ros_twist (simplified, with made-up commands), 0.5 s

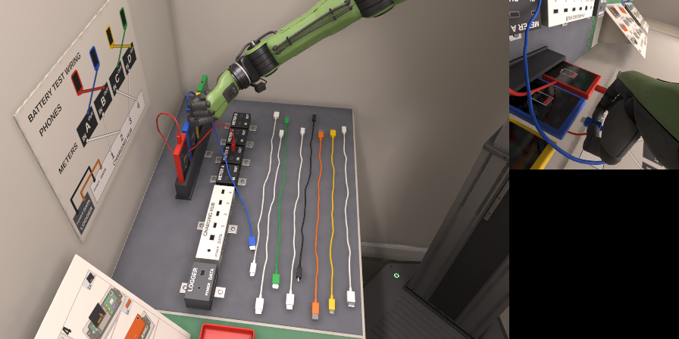R 411 -668 182, 60 -71 -36, 73 67 -11, 2, tips 18 34 107, 18 57 109, 7 45 62, -10 44 56. Base. Camera 840 26 824, -47 -50 -73, -73 69 0

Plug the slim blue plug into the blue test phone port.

twist: {linear: {x: -0.025, y: 0.019, z: -0.044}, angular: {x: 0.08, y: 0.10, z: -0.11}}
gripper: {position: 0.000}
thumb: {thumb_x: 0.000, thumb_y: 0.000, thumb_z: 0.000}
index: {index_x: 0.000, index_y: 0.000, index_z: 0.000}
middle: {middle_x: 0.000, middle_y: 0.000, middle_z: 0.000}
ring: {ring_x: 0.000, ring_y: 0.000, ring_z: 0.000}
cmd_vel: {linear: {x: 0.000, y: 0.000}, angular: {z: 0.000}}
